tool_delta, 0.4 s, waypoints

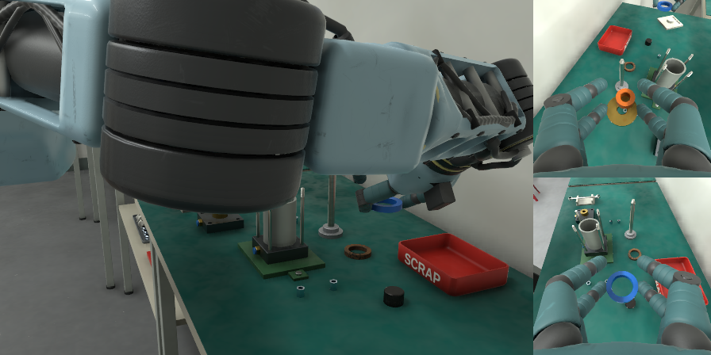R 144 202 611, -24 57 78, 96 0 28, 35, tips 19 -25 131, 19 25 131, -19 27 131, -19 -27 131. L 37 190 915, 54 57 -62, -75 0 -66, 34, tips 18 25 131, 19 -25 131, -19 -26 131, -19 26 131. Base. Camera 359, 0 29 96, 100 1 0

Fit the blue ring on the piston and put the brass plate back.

R568516584499501500501t500500500i500500500m500489498r500511498 L500500500500500500501t500500500i500500500m500520493r500479493
